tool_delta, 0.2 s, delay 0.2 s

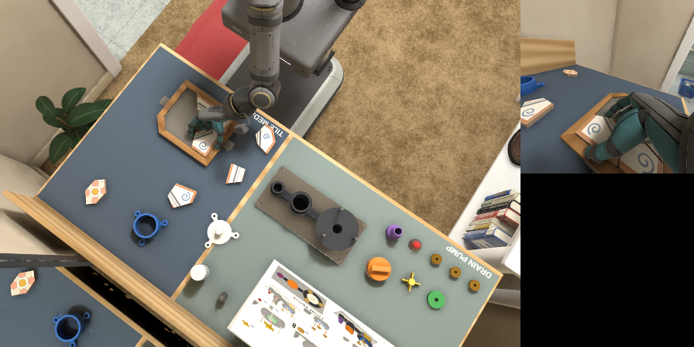R -141 1050 298, -26 78 -56, -91 0 42, 41, tips 13 3 104, 12 75 105, 5 38 52. Base. Camera 1075, 0 98 20, 100 0 0

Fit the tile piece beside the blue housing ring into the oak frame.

R512499493500500500505t500496500i500505500m500499504 B500500500
